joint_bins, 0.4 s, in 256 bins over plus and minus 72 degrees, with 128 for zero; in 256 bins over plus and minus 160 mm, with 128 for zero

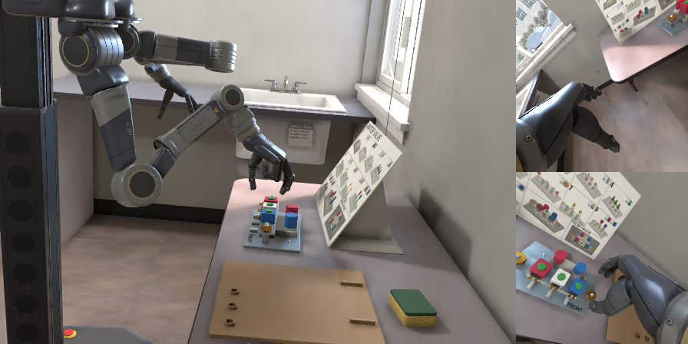R joints 26 26 -53 107 -3 -95 42, 493 -132 151, 0 0 -100, 97 -23 0, 59, tips 15 10 125, 24 84 126, 6 84 125, -10 41 64, -22 40 58. L joints 17 83 99 123 -54 -114 -136, 245 438 205, 0 0 -100, -100 0 0, 96, tips 15 12 123, 21 -106 124, 4 -106 125, -13 -107 122, -28 -104 102. Torso joints 577. Base. Camera 305 -1387 556, 12 95 -28, 99 -10 8

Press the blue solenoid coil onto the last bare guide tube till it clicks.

135 127 130 135 131 124 120 222 128 125 128 128 131 128 128 131 128 128 127 129 129 128 129 128 128 128 128 128 128 128 255 128 128 128 128 128 128 128 128 128 128 128 128 128 128 128 128 128 128 128
